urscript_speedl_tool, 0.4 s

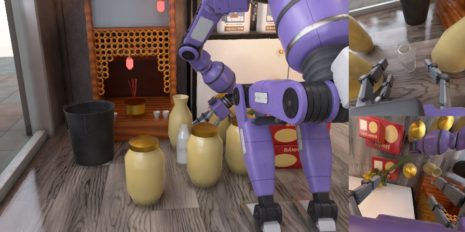R 306 89 1659, 0 100 0, -100 0 -9, 128. L 105 565 1490, -76 64 -13, -17 0 99, 96. Camera 740, 0 32 95, 100 1 0

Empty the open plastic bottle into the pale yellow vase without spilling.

speedl(in_tool([0.000, 0.000, 0.000, 0.00, 0.00, 0.00]), a=5) # right
rq_move(0) # right
speedl(in_tool([-0.017, 0.004, 0.068, 0.00, 0.00, 0.00]), a=5) # left
rq_move(64) # left
